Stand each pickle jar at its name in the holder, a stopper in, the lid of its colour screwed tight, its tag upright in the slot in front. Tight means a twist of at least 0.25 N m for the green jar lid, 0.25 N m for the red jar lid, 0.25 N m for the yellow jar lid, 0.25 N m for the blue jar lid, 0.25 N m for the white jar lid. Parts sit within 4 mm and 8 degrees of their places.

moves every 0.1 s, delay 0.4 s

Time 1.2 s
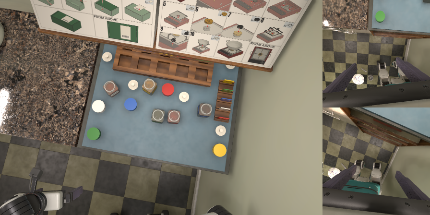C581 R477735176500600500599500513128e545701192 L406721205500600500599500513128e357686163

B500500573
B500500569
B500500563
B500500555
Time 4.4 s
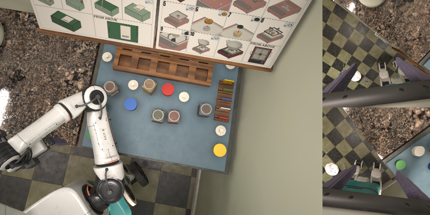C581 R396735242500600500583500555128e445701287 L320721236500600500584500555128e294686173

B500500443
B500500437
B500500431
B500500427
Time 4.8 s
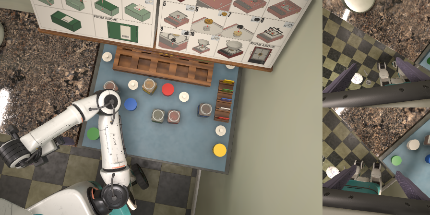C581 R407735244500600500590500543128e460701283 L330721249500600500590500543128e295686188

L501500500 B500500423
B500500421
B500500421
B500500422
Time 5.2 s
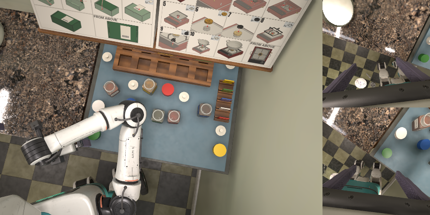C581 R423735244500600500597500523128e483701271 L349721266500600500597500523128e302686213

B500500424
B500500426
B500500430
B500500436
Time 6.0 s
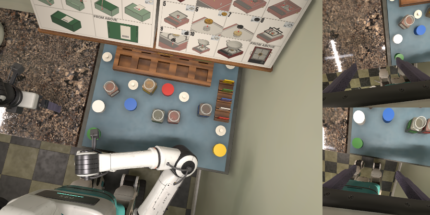C581 R454735235500600500598500480128e522701231 L397721285500600500598500480128e334686260

B500500475
B500500484
R499500501 L499500500
hold
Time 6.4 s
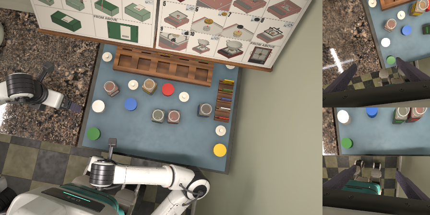C581 R463735229500600500594500467128e529701216 L413721287500600500594500467128e347686270

hold
hold
hold
hold
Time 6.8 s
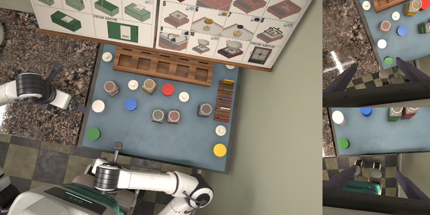C581 R465735228500600500593500464128e530701213 L416721287500600500593500464128e350686272

hold
R499501498499502501500
R498503496497505502500
R497504494495507502500
R496504493494510503500e503501497
R495505491492513504500e505501495
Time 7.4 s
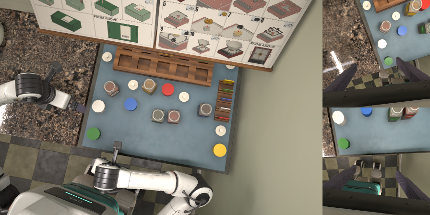C581 R464735228500600500593500464128e530701213 L415721287500600500593500464128e349686272

R495505489490515504500e506501494
R493505488488517504500e506501494
R491504487487520504500e507504494
R490503485485523504500e507504493
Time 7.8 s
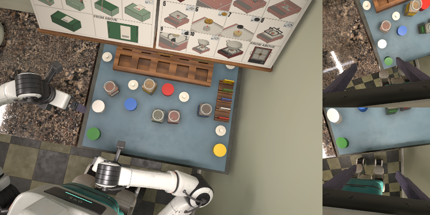C581 R463737225495600492588500452128e532702212 L415721287500600500593500464128e349686272

R489501485482525504500e509504491
R487499485480527504500e509503490
R485497486478530503500e509505490
R484494489475532502500e510506489
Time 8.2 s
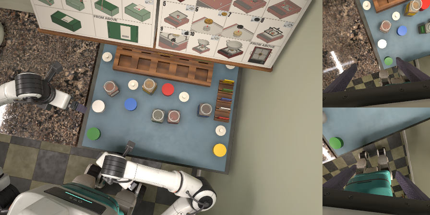C581 R459739219485596477571494429128e535703209 L415721287500600500593500464128e349686272

R483490492472533502500e510506488
R482487495468535501500e510506487
R480482500464537501500e511506485
R477473509460539503500e513504481
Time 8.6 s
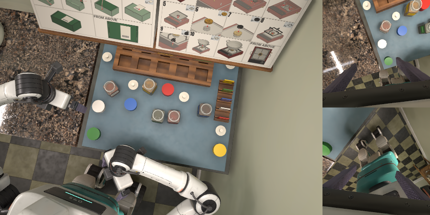C581 R453738213466584458535470411128e539705205 L415721287500600500593500464128e349686272

R474462520458540509500e514503477
R474453532464538517500e514501474
R480448540476535521500e513495471
R488447546486533522500e512493470
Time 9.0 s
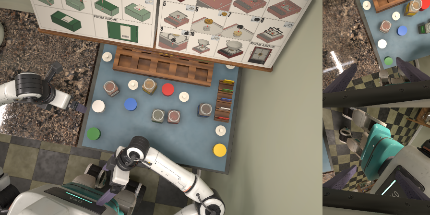C581 R445731212438558447491427432128e543707198 L415721287500600500593500464128e349686272

R498450552491533522500e510496472
R510457557493534520500e509495471
R523466560492535516500e507496472
R534478560489536513500e507498470
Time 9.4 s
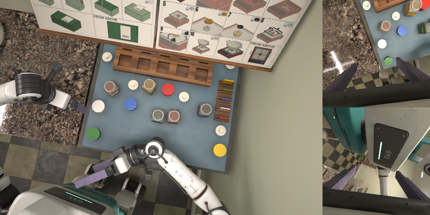C581 R435710227405516474489402482128e549705186 L416721287500600500593500464128e349686272

R543491558486536511500e505499472
R551506552484535508500e504500472
R555519544480532505500e503501474
R555529535476530505500e502500477
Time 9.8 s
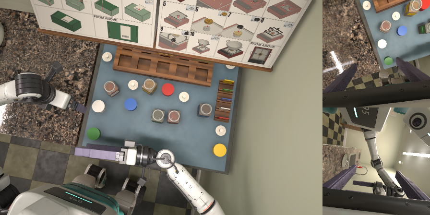C581 R442693253404488525511401496128e552703174 L415721287500600500593500464128e349686272

R552536528473527506500e501497482
R546542520469524507500e499493490
R542540513467523510500
R536539505467522512500
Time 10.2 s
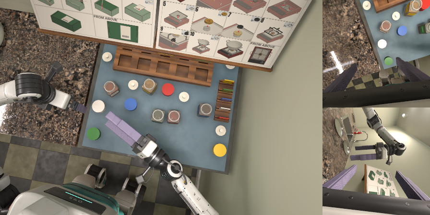C581 R465697275430493571525404515128e554703163 L416721287500600500593500464128e349686272

R531536498468521513500e496483501
R527533491468521513500e494478503
R525530484470521511500e494479502
R522528478472521509500e494481502
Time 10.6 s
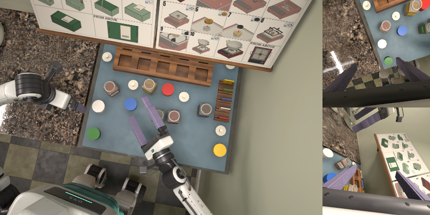C581 R484715282459525588548424544128e553700160 L415721287500600500593500464128e349686272

R519524473473520508500e494481501
R515519469475519507500e493482501
R512515467478517506500e494485499
R510512467480516505500e494485499
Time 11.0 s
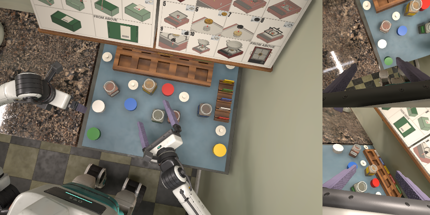C581 R496730277478558578576460551128e551692160 L415721287500600500593500464128e349686272

R509508469482515504500e494486500
R506506471484513502500e494488500
R505504473486510502500e494489499
R504502476488509502500
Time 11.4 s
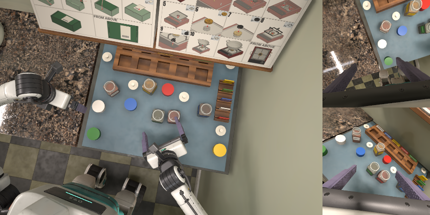C581 R503738263489581558592486537128e548685160 L415721287500600500593500464128e349686272

R502500480490507501500
R501500484492505500500
R501500489494504500500
R501500494
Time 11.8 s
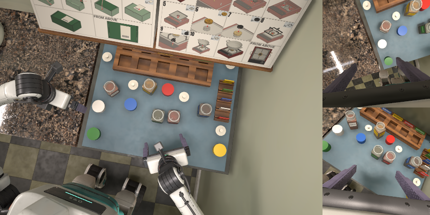C581 R505740250494592539598497521128e546681158 L415721287500600500593500464128e349686272

R501500498499501500500
hold
hold
R504501505501500501460
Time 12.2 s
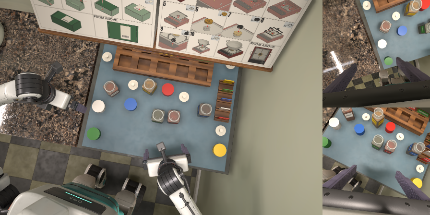C581 R506740244496595530599500514128e546680159 L415721287500600500593500464128e349686272

R511502510503501501460e506512501
R522505518505502500460e510522503
R532507526506504500500
R540510531507505501460
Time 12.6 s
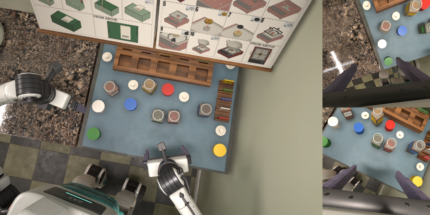C581 R506740244496595529599500513128e546680159 L415721287500600500593500464128e349686272

R546512533509505501463
R550515532510506500500
R552517530510507499500
R553518527510507499500
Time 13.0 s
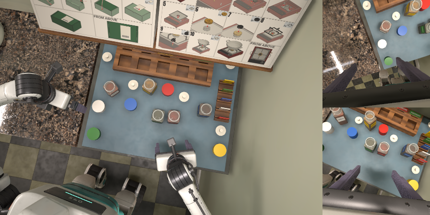C581 R517742253497593536600500509081e550688160 L416721287500600500593500464128e350686272

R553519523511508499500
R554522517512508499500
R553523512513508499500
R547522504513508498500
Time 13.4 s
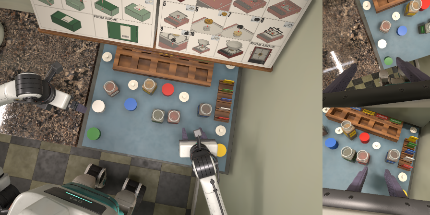C581 R542750268501586550600500498055e552696160 L415721287500600500593500464128e349686272

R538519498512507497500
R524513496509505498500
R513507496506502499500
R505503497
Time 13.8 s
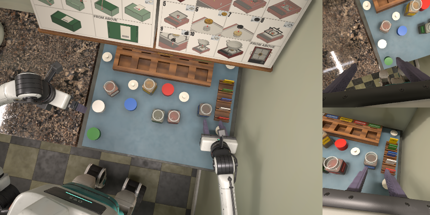C581 R562759273507578563599501488055e554705155 L416721287500600500593500464128e349686272

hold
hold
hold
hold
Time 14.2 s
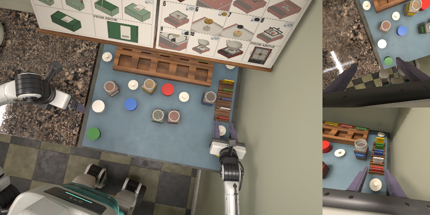C581 R572764272512570571598500482055e554709150 L415721287500600500593500464128e349687272

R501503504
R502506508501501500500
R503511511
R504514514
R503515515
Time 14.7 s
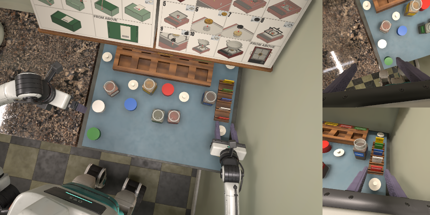C581 R572765272513570571598500482055e554709150 L415721287500600500593500464128e350686272

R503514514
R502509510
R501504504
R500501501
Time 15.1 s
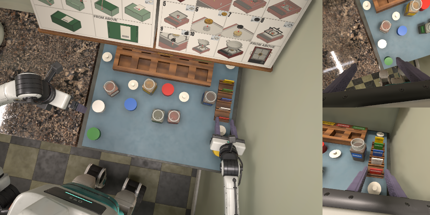C581 R573770278513569571598500482055e555708157 L416721287500600500593500464128e350686272

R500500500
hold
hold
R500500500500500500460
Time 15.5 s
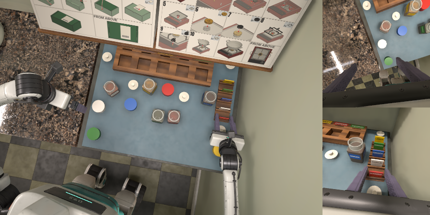C581 R574773281513569571598500482055e555708160 L415721287500600500593500464128e350686272

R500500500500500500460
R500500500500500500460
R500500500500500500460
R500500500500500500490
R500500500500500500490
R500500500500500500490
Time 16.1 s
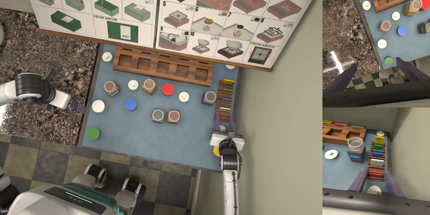C581 R574773281513569571598500482043e555708160 L415721287500600500593500464128e350686272

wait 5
R500496500
R500491500
R500482500
R499473503
R495465516
R490464531
R485473543
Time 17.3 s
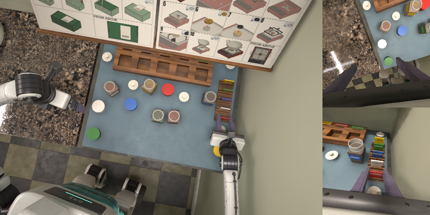C581 R574770281513569571598500482043e554708160 L415721287500600500593500464128e350686272

R481486550
R477496552
R474501551e482493550
R471505550e479497549
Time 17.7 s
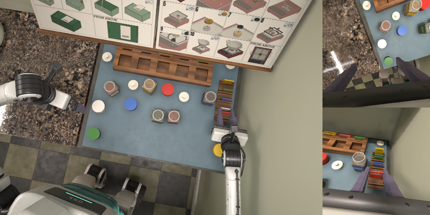C581 R571756290513569571598500482043e553702170 L415721287500600500593500464128e350686272

R469509549e475501548
R467513548
R467512547
R466510545501501499500
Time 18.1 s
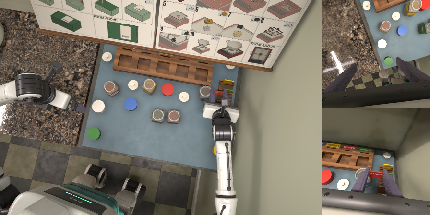C581 R560753312513569571598500481043e545699193 L416721287500600500593500464128e350686272

R465511543
R468511538
R473509531
R481506521
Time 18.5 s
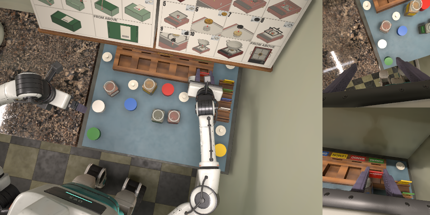C581 R546758333513570571598501482043e531704213 L416721287500600500593500464128e350687272

R489504512
R496502506
hold
hold
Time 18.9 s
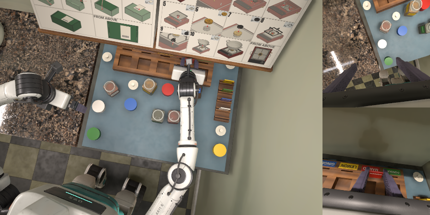C581 R531763349514569571598500481043e514711227 L415721287500600500593500464128e350686272

hold
R500503501499500497500
R499506501499500494500
R498506501499501495500
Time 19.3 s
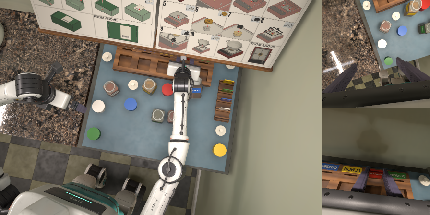C581 R530763351514569571598500481043e512713228 L416721287500600500593500464128e350687272

R500504500
R501503500
R501502501
R499501499
R499501497
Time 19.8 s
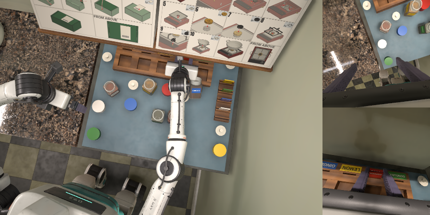C581 R530765351519569570598494480043e510713229 L415721287500600500593500464128e350687272

R499500498
R498502500500499501500
R498503500500499503500
R500503500500500504500
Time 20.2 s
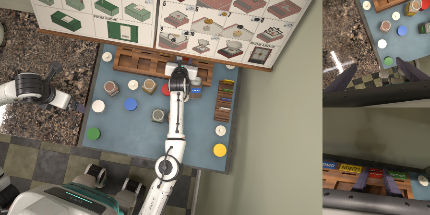C581 R530766351519569570598493480043e511713229 L415721287500600500593500464128e350687272

R502503500500501504500
R502504500500500504500
hold
R501500499
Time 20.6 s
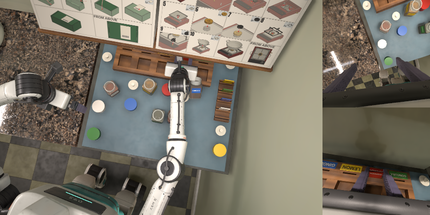C581 R529767351516569571598496481043e511714229 L415721287500600500593500464128e350687272

hold
hold
R500504500
R500508500
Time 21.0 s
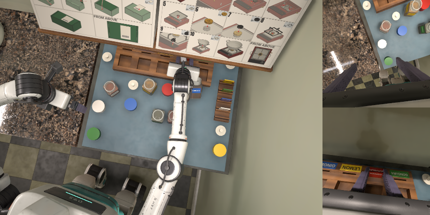C581 R530768351513569571598501481043e510716229 L415721287500600500593500464128e350687272

R499509500
R500507500
R500504500
R500502500
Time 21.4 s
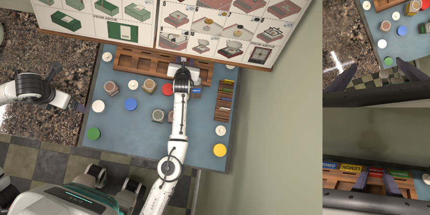C581 R530769351513569571598501481043e510717229 L415721287500600500593500464128e350687272

R500501500
hold
hold
hold
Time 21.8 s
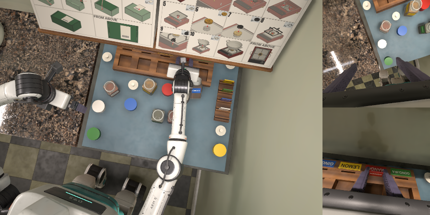C581 R530772351513569571598501481043e510718229 L415721287500600500593500464128e350687272

hold
R499501500
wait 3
R500501500500500500514
R500501500500500500512
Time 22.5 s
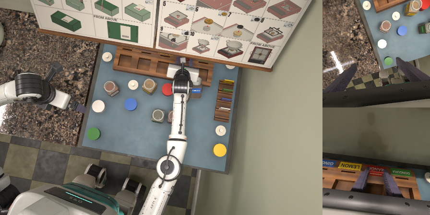C581 R530772351514569571598500481043e510718229 L415721287500600500593500464128e350687272

hold
hold
hold
hold
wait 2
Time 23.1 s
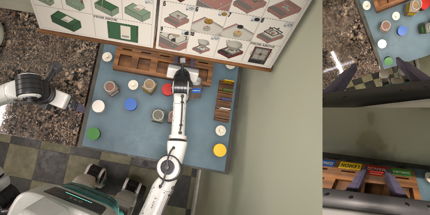C581 R530772351514569571598500481055e510718229 L415721287500600500593500464128e350687272

R499497498e506491497 Le500499500
R499493494
R499488488
R497484483
R497482481
R498481481
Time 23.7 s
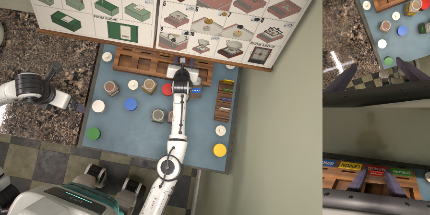C581 R530771350514569571598500481055e513714228 L416721287500600500593500464128e349686272

R507472476
R518463471
R530464467e527477466
R538473466e527486465
